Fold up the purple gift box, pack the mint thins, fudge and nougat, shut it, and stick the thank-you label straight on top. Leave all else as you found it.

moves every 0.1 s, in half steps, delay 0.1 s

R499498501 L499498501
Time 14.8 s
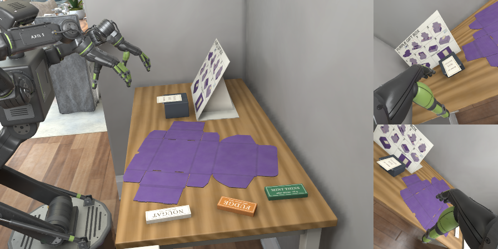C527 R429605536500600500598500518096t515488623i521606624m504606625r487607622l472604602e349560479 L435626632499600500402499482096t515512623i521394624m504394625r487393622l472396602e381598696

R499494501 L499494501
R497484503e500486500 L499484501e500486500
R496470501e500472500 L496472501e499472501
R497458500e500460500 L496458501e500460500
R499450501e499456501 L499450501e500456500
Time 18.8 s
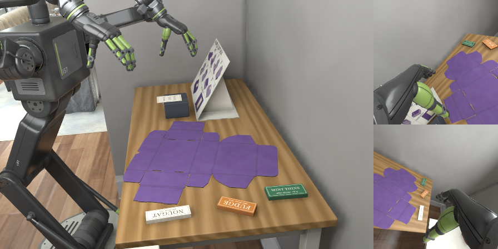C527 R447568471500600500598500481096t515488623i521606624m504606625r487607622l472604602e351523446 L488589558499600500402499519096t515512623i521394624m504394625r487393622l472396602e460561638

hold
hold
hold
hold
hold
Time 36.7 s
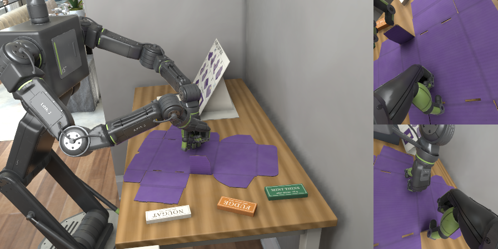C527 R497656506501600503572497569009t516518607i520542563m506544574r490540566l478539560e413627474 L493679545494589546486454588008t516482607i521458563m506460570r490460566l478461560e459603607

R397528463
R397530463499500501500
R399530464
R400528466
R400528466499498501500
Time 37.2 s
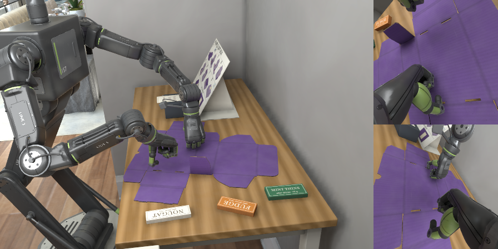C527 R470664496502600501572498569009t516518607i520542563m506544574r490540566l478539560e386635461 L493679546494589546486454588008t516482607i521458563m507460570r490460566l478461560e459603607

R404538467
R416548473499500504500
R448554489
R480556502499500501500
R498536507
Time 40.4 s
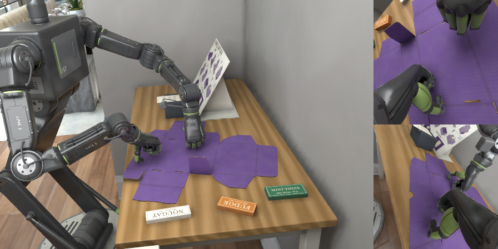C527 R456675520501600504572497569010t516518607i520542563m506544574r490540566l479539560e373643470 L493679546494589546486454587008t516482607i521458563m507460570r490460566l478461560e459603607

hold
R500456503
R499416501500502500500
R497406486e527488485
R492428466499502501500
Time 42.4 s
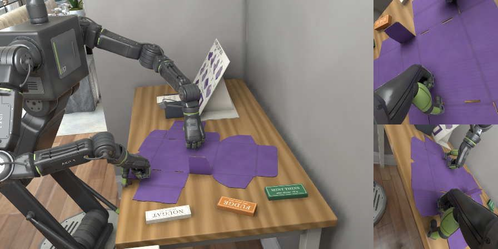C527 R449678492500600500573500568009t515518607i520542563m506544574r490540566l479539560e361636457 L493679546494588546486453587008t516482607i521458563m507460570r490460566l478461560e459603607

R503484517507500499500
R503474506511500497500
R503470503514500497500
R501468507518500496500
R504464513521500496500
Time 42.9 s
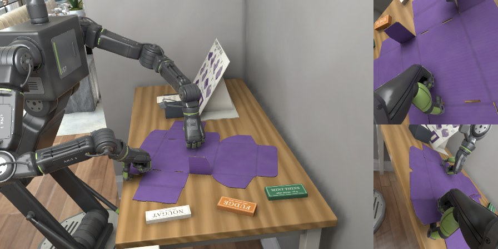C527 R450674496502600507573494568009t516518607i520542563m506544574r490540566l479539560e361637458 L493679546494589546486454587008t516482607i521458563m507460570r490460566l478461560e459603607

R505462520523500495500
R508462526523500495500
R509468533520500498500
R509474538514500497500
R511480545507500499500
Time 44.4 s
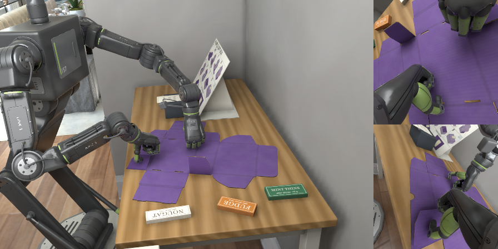C527 R456675522501600503573497568009t516518607i520542563m506544574r490540566l479539560e373645472 L493679546494589546486454587008t516482607i521458563m507460570r490460566l478461560e459603607

hold
hold
R501456499
R500414494
R502404479
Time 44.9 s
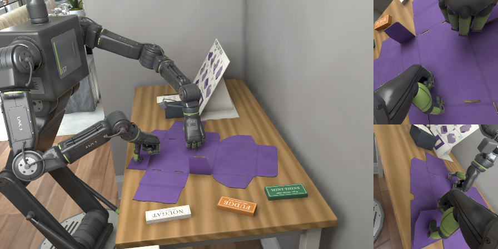C527 R456672522501600503573497568009t516518607i520542563m506544574r490540566l479539560e374644471 L493679546494589546486454587008t516482607i521458563m507460570r490460566l478461560e459603607

R505422459
R507464432499500501500
R509504411e480480459
R507526401e470480463
R507528398499500501500e471478464
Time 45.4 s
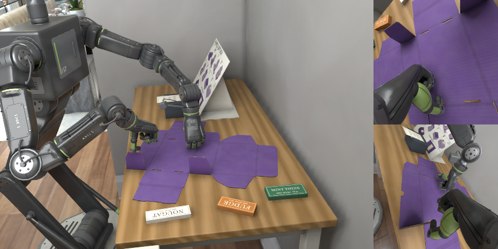C527 R457657508501600502573497568009t516518607i520542563m506544574r490540566l479539560e377638462 L493679546494589546486454587008t516482607i521458563m507460570r490460566l478461560e459603607

R509528400
R509528400
R509528400497500500500
R509530403
R507538410
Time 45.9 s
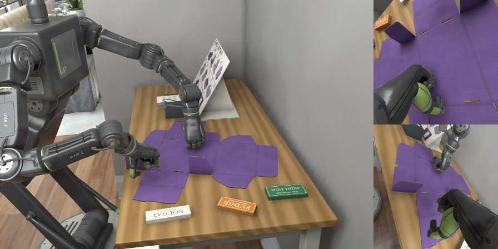C527 R459665480501600502573498569009t516518607i520542563m506544574r490540566l479539560e371632453 L493679546494589546486454587008t516482607i521458563m507460570r490460566l478461560e459603607

R508548422497500500500
R505554456
R503552492499500501500
R501534507
hold
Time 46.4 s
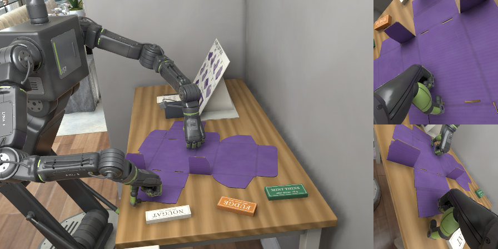C527 R460678464500600501573499569009t516518607i520542563m506544574r490540566l479539560e371631452 L493679546494589546486454587008t516482607i521458563m507460570r490460566l478461560e459603607

hold
R502506520
R506504533
R505494528503500500500
R502482520509500497500
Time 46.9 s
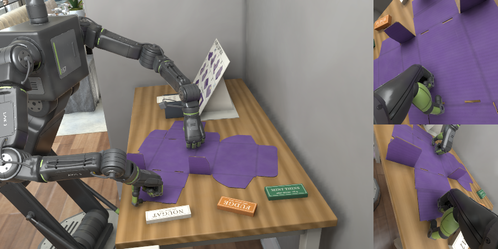C527 R461678467500600499573500568010t515517607i520542563m506544574r490540566l479539560e372632453 L493679546494588546486453587008t516482607i521458563m507460570r490460566l478461560e459603607

R503470517514502497500
R504462518518502496500
R505458523521500496500
R507458530521500496500e503508509
R508460528521500496500
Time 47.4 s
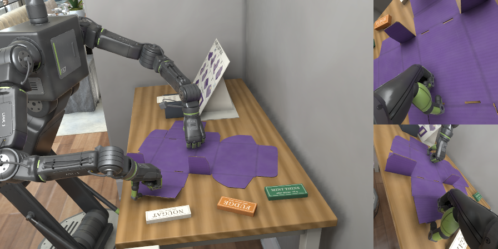C527 R461671470503599512573490568011t514516608i520542563m506544574r490540566l479539560e371632453 L493679546494588546486453587008t516482607i521458563m507461569r490460566l478461560e459603607

R507462527521500496500
R507468530518500496500
R505476528514502497500
R500496497500502500500
R491516462484500504500
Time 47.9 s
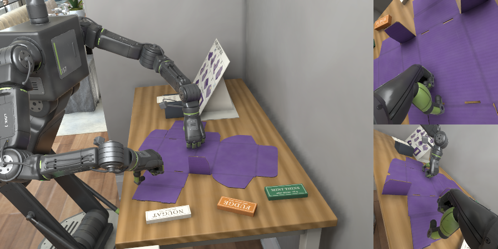C527 R463662478506596528572476565010t516518607i520542563m506544574r490540566l479539560e372634455 L493679546494589546486453587008t516482607i521458563m507460570r490460566l478461560e459603607

R487526443477498505500
R487532443476500504500
R492558460472500505500
R496580482469500508500
R500558497477500505500
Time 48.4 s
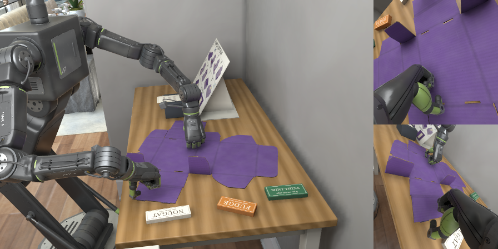C527 R461671465503600510573492568010t516518607i520542563m506544574r490540566l479539560e370631452 L493679546494588546486453587008t516482607i521458563m507460570r490460566l478461560e459603607

R500520500
R499504501
hold
R500504506
R502504526
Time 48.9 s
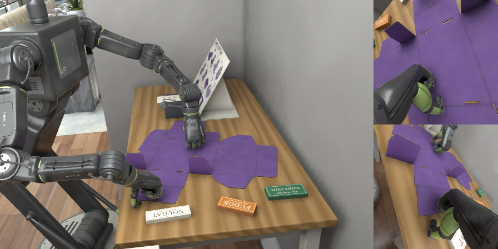C527 R460678464500600499573500568009t516519606i520542563m506544574r490540566l479539560e371632453 L493679546494589546486453587008t516482607i521458563m507460570r490460566l478461560e459603607

R505504543503502500500
R504494535506502500500
R501484524510500499500
R502470520514500497500
R504460518518500496500
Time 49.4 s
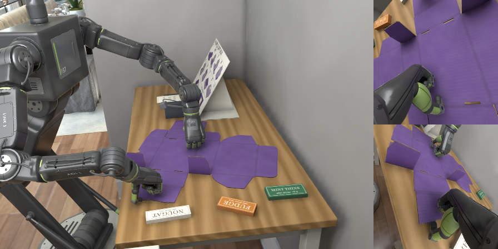C527 R461677468501600503574498568013t513515609i520542563m506544574r490540566l479539560e371633454 L493679546494588546486453587008t516482607i521458563m507461569r490460566l478461560e459603607

R505458523521500496500
R508460528523500495500
R509460533523500495500
R508464531523502495500
R507468530520502495500
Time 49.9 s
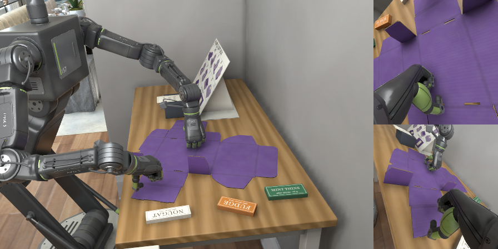C527 R462666475505598521573482566010t516518607i520542563m506544574r490540566l479539560e371633454 L493679546494589546486454587008t516482607i521458563m507461569r490460566l478461560e459603607

R505476526514500497500
R499494496499500501500
R492514460484500504500
R485524442479500504500
R487530443477500505500
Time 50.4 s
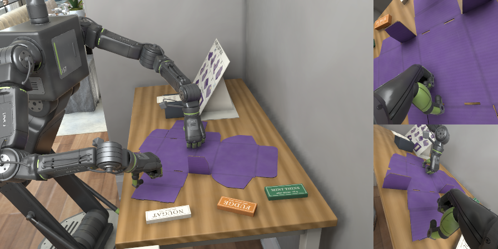C527 R462665473505598521573482566010t516518607i520542563m506544574r490540566l479539560e371633454 L493679546494588546486453587008t516482607i521458563m507461569r490460566l478461560e459603607

R489558460472500508500
R496580482469500508500
R499558496479500504500
R500520500490500501500
R499504501
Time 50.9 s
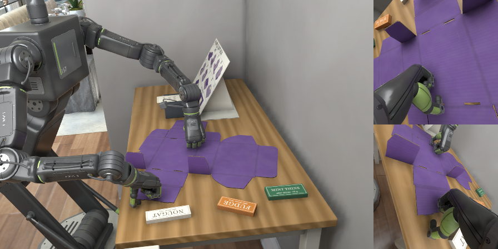C527 R460678464500600500574499567009t516518607i520542563m506544574r490540566l479539560e370632452 L493679546494589546486453587008t516482607i521458563m507461569r490460566l478461560e459603607

hold
R500502506
R501500524504502499500
R502496545509502497500
R503496547507502499500
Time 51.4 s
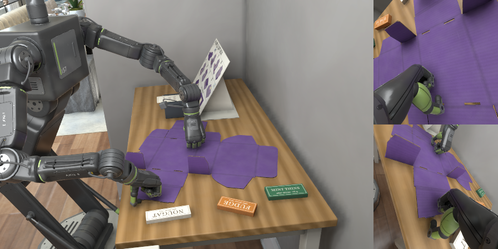C527 R460678467501600501574499567009t516518607i520542563m506544574r490540566l479539560e370632453 L493679546494588546486453587008t516482607i521458563m507461569r490460566l478461560e459603607

R506494541507500499500e504514518
R506480535514500497500
R508460526521500496500
R507450521524500493500
R505448517524502493500
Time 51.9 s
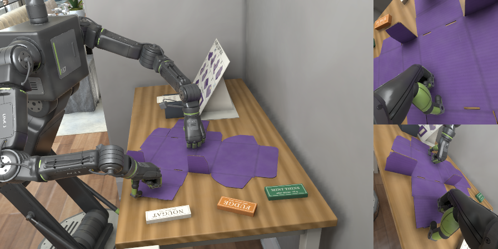C527 R461673474503599512574490566011t515517607i520542563m506544574r490540566l479539560e370634455 L493679546494589546485453587008t516482607i521458563m507461569r490460566l478461560e459603607

R503450511526502495500
R503448511526500495500
R507440524517500495500
R512430541509500497500
R515430555
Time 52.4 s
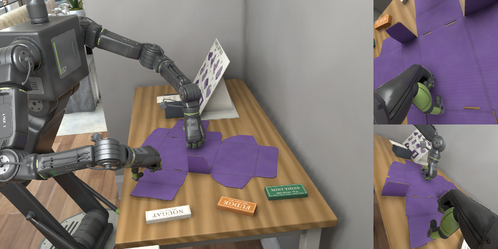C527 R463658480508595531574474562010t516518607i520542563m506544574r490540566l479539560e370634455 L493679546494588546486453587008t516482607i521458563m507460570r490460566l478461560e459603607

R516436563503500500500
R517446570
R518456577
R520468584496500501500
R521478585489500503500
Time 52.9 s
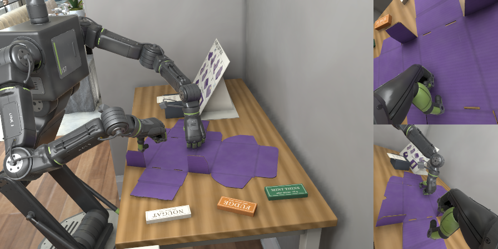C527 R467643498508595532574473562010t516518607i520542563m506544574r490540566l479539560e378634456 L493679546494589546486453587008t516482607i521458563m507460570r490460566l478461560e459603607

R521492588482500504500e560508534
R518502582482500504500
R512502553489500503500
hold
hold
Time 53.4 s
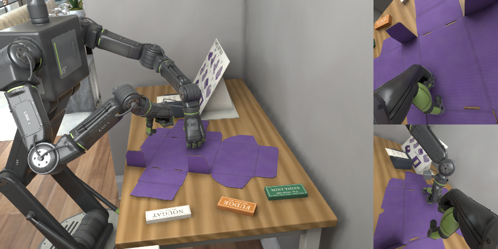C527 R471642516505598519574484565010t516518607i520542563m506544574r490540566l479539560e392635464 L494679546494589546486454587008t516482607i521458563m507460570r490460566l478461560e459603607

R499500499500500500500
R500494500
R500462500500502500500
R497438494500504500500
R489472466496504501500
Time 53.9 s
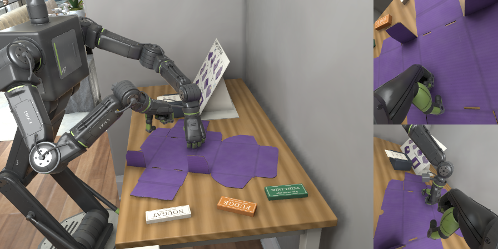C527 R471637515505598519575483564010t516518607i520542563m506544574r490540566l479539560e393634464 L494679546494589546486454587008t516482607i521458563m507460570r490460566l478461560e459603607

R481524437493502501500
R477554422491500503500
R477560422491500503500
R480560425491500503500
R480560425490500501500e449498482
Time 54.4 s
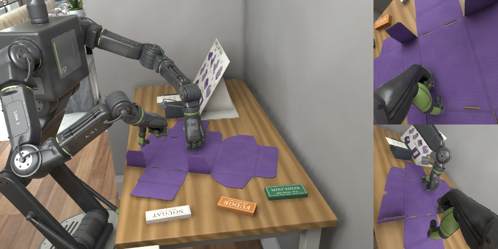C527 R466646498504599513576489564010t516518607i520542563m506544574r490540566l479539560e384632456 L494679546494589546486453587008t516482607i521458563m507460569r490460566l478461560e459603607

R479558426489500503500
R479558426490500504500
R479558426491500503500
R479560426491500503500
R481566435491500503500
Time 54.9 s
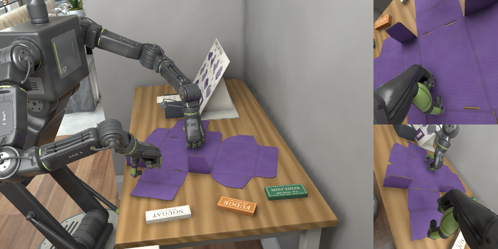C527 R461662477501600504576496564010t516518607i520542563m506544574r490540566l479539560e372630451 L493679546494589546486453587008t516482607i521458563m507460569r490460566l478461560e459603607

R485572450493500501500
R491568476494500500500
R497554497
R501530507
hold
